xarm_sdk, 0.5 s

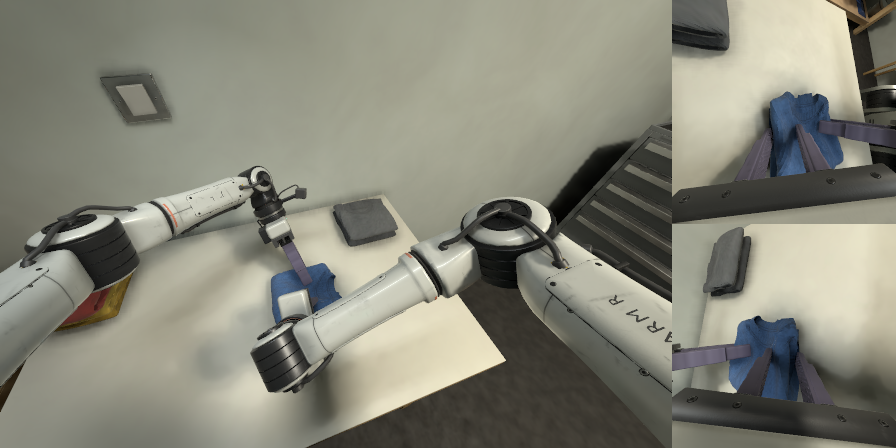R 394 64 30, 58 -4 -81, -78 -30 -55, 43. L 493 102 29, -38 -41 -83, -80 -31 52, 42. Base. Head 3 46. Camera 150 4 572, 70 3 -72, 5 -100 0
right.set_servo_cartesian([394.5, 63.9, 29.9, -146.0, -12.2, -76.8])
right.set_gripper_position(284)
left.set_servo_cartesian([493.2, 101.9, 29.0, 147.7, -12.0, -61.4])
left.set_gripper_position(277)
base.move(0.0, 0.0, 0.0)
head.move(2.9, 45.7)

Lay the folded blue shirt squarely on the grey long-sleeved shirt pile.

right.set_servo_cartesian([399.3, 65.9, 26.0, -146.1, -12.0, -76.8])
right.set_gripper_position(244)
left.set_servo_cartesian([487.6, 99.8, 25.2, 147.9, -12.0, -61.3])
left.set_gripper_position(237)
